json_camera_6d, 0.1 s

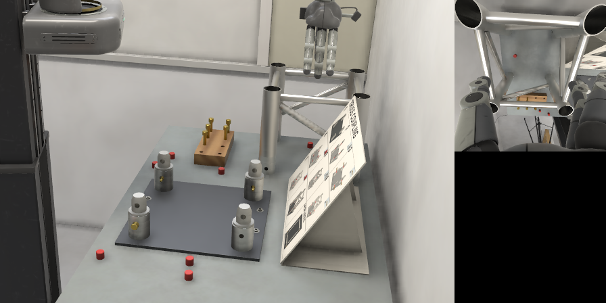R 260 -254 1761, -4 91 41, -14 40 -90, 152, tips 0 -93 176, 30 124 158, 0 91 178, -30 120 160. Base. Camera 775, 4 -91 -41
{"arm": {"position": [0.260, -0.254, 1.761], "rotation": [0.989, 0.093, -0.114, -0.142, 0.401, -0.905], "gripper": 0.152, "thumb": [0.000, -0.093, 0.176], "index": [0.030, 0.124, 0.158], "middle": [0.000, 0.091, 0.178], "ring": [-0.030, 0.120, 0.160]}, "base": [0.000, 0.000, 0.000]}

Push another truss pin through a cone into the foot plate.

{"arm": {"position": [0.260, -0.254, 1.761], "rotation": [0.989, 0.093, -0.114, -0.142, 0.401, -0.905], "gripper": 0.152, "thumb": [0.000, -0.092, 0.176], "index": [0.030, 0.124, 0.158], "middle": [0.000, 0.090, 0.178], "ring": [-0.030, 0.124, 0.157]}, "base": [0.000, 0.000, 0.000]}
